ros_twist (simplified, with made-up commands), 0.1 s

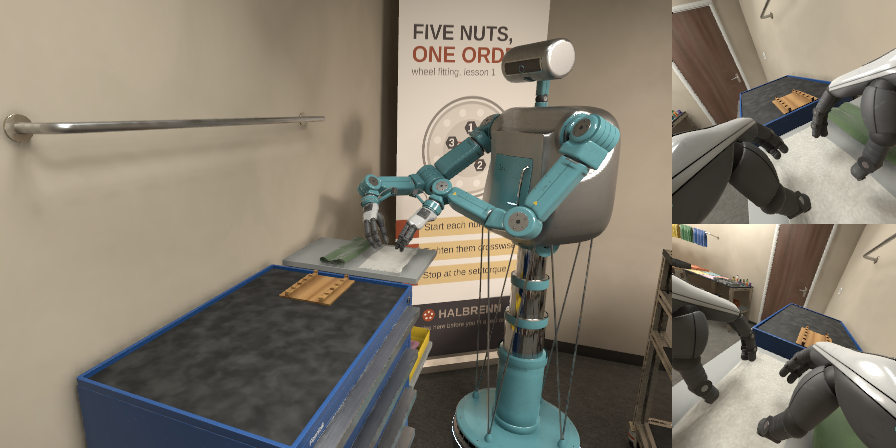R 536 -74 1017, -28 32 -91, 64 76 8, 64, tips 15 7 125, 22 86 126, 4 86 125. L 476 -23 1016, 37 -21 -91, -64 -76 -8, 64, tips 15 -7 125, 21 -86 126, 4 -87 125. Base. Camera 1006 1283 1439, -22 -94 -24, -97 23 -1

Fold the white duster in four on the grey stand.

right_twist: {linear: {x: 0.003, y: 0.010, z: -0.052}, angular: {x: 0.05, y: 0.02, z: 0.14}}
right_gripper: {position: 0.064}
right_thumb: {thumb_x: 0.000, thumb_y: 0.000, thumb_z: 0.000}
right_index: {index_x: 0.000, index_y: 0.000, index_z: 0.000}
right_middle: {middle_x: 0.000, middle_y: 0.000, middle_z: 0.000}
left_twist: {linear: {x: -0.005, y: -0.006, z: -0.050}, angular: {x: 0.03, y: -0.01, z: 0.02}}
left_gripper: {position: 0.064}
left_thumb: {thumb_x: 0.000, thumb_y: 0.000, thumb_z: 0.000}
left_index: {index_x: 0.000, index_y: 0.000, index_z: 0.000}
left_middle: {middle_x: 0.000, middle_y: 0.000, middle_z: 0.000}
cmd_vel: {linear: {x: 0.000, y: 0.000}, angular: {z: 0.00}}
